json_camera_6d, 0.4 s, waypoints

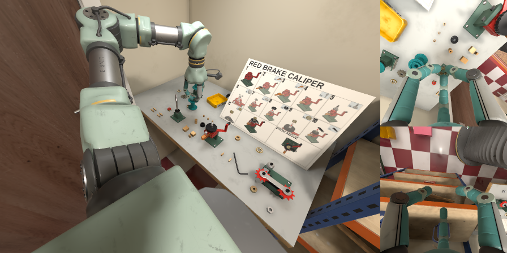R 456 332 53, 0 70 72, -34 -67 66, 55, tips 0 -35 147, 30 18 147, -31 18 147. L 24 -130 640, 0 69 72, 32 68 -66, 12, tips 0 13 146, 13 -7 146, -13 -7 146. Base. Head 55 46. Camera 505, 0 -70 -72
{"right": {"position": [0.456, 0.332, 0.053], "rotation": [-0.941, 0.246, -0.233, -0.339, -0.674, 0.656], "gripper": 0.055, "thumb": [0.000, -0.035, 0.147], "index": [0.030, 0.018, 0.147], "middle": [-0.031, 0.018, 0.147]}, "left": {"position": [0.024, -0.130, 0.640], "rotation": [0.949, -0.228, 0.219, 0.316, 0.684, -0.658], "gripper": 0.012, "thumb": [0.000, 0.013, 0.146], "index": [0.013, -0.007, 0.146], "middle": [-0.013, -0.007, 0.146]}, "base": [0.000, 0.000, 0.000], "head": [0.960, 0.800]}

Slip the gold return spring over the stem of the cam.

{"right": {"position": [0.457, 0.332, 0.053], "rotation": [-0.941, 0.246, -0.233, -0.338, -0.675, 0.656], "gripper": 0.054, "thumb": [0.000, -0.035, 0.147], "index": [0.030, 0.019, 0.147], "middle": [-0.031, 0.018, 0.146]}, "left": {"position": [0.084, -0.046, 0.525], "rotation": [0.970, -0.172, 0.171, 0.243, 0.697, -0.674], "gripper": 0.000, "thumb": [0.000, 0.007, 0.143], "index": [0.005, -0.002, 0.143], "middle": [-0.005, -0.002, 0.142]}, "base": [0.000, 0.000, 0.000], "head": [0.957, 0.800]}
